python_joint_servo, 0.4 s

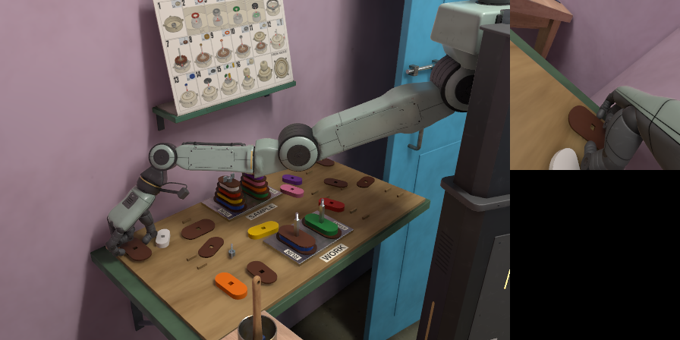R joints -71 61 31 24 -63 -52, 259 789 19, 10 4 -99, -44 90 -1, 32, tips 21 20 133, 21 92 134, 7 52 89, -13 48 79. Torso joints 578. Base. Camera -810 751 777, 85 -24 -46, -28 -96 -2
arm.servo_j([-1.247, 1.056, 0.549, 0.412, -1.094, -0.907])
arm.gripper.move(0.032)
arm.move_thumb(0.021, 0.020, 0.133)
arm.move_index(0.021, 0.092, 0.134)
arm.move_middle(0.007, 0.052, 0.089)
arm.move_ring(-0.013, 0.048, 0.079)
torso.move(0.578)
base.move(0.000, 0.000, 0.000)

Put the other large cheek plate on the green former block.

arm.servo_j([-1.246, 1.062, 0.524, 0.417, -1.077, -0.918])
arm.gripper.move(0.015)
arm.move_thumb(0.021, 0.028, 0.132)
arm.move_index(0.022, 0.083, 0.131)
arm.move_middle(0.008, 0.052, 0.086)
arm.move_ring(-0.013, 0.048, 0.076)
